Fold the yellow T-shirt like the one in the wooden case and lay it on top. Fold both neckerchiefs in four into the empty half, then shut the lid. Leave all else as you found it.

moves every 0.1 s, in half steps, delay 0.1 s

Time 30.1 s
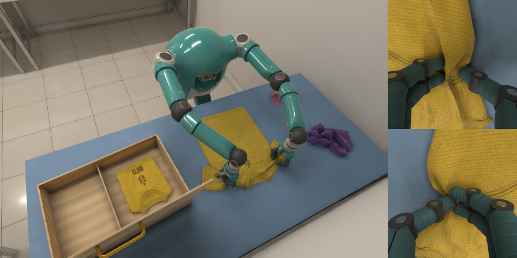C555 R556756357500600500458500591000t500494642i512505644m488507644e498687403 L623758386498600503542503409014t500515644i512483645m488484645e617689458

Lt500493498i500506499m500507499
Lt500488495i500510497m500510496
Lt500489496i500509498m500510497
Lt500488495i500510497m500511496
L500504500t500491496i500508498m500509497
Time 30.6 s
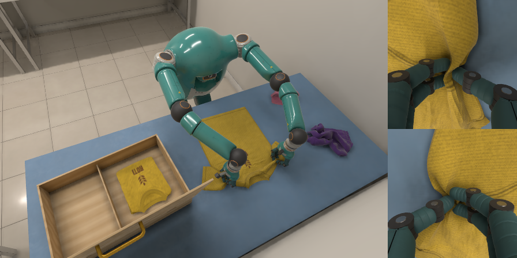C555 R556756357500600500458500591000t500494642i512505644m488507644e498687403 L623758386498600503542503409000t500507642i512491644m488490644e617689458

Lt500486493i500511496m500513495
L501506498
Lt500483491i500513494m500515494
Lt500481489i500516493m500517493
Lt500480488m500517492
Lm500518492
L501508498t500480488i500516493
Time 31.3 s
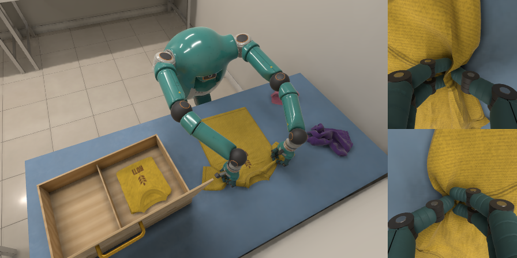C555 R556756357500600500458500591000t500494642i512505644m488507644e498687403 L623758386498600503542503410000t500506642i512492644m488491644e617689458

hold
hold
hold
R501494498 L500496503498500499500
R501484498 L499486504
R501478498 L498478506498500499500t500479488i500517492
